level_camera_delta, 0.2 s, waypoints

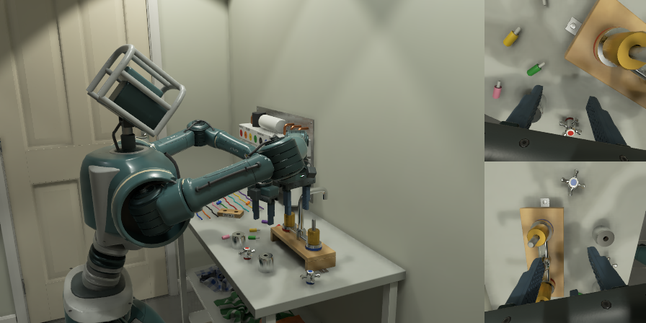R 153 455 1228, 1 100 0, -82 1 -57, 61. L 57 545 1380, 0 100 0, 65 0 -76, 61. Base. Camera 1444, -1 24 97, 100 3 0

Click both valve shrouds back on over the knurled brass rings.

R463527492499481501500 L466511497500480501500 B500500500
